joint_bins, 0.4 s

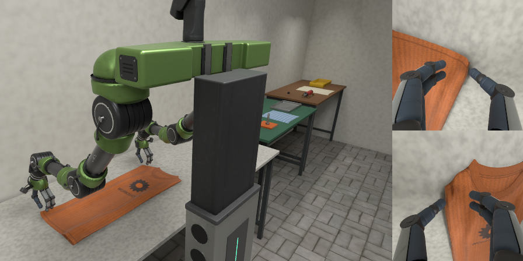R joints 13 39 46 10 -58 160, 694 -349 856, -20 -1 -98, -98 -7 20, 44, tips 0 -31 145, 12 30 147, -12 30 147. L joints 1 32 58 -10 -62 -165, 679 253 857, -20 0 -98, 95 26 -19, 43, tips 0 31 146, 12 -30 147, -12 -29 147. Torso joints 689. Base. Camera -524 651 1670, 59 -72 -36, -76 -65 3

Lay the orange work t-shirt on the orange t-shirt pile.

130 109 186 132 106 131 109 128 126 128 128 131 128 128 131 128 128 112 179 130 111 125 109 128 131 128 128 125 128 128 125 128 128 128 128 128
